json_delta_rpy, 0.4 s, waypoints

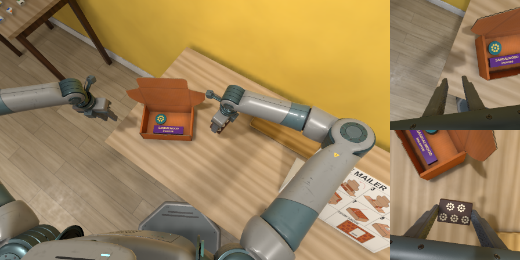R 578 -212 137, 8 10 -99, 81 -59 0, 79. L 566 276 162, 9 -8 -99, -1 -100 8, 35. Base. Camera 182 -162 1042, 37 6 -93, 7 -100 -4

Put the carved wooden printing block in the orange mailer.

{"right": {"position": {"x": 35.0, "y": 142.6, "z": -3.6}, "rotation": {"roll": 0.2, "pitch": -0.3, "yaw": -36.0}, "grip": 0.57}, "left": {"position": {"x": 0.0, "y": 0.7, "z": -0.6}}, "base": {"forward": 0.0, "left": 0.2, "turn_left": 0.0}}
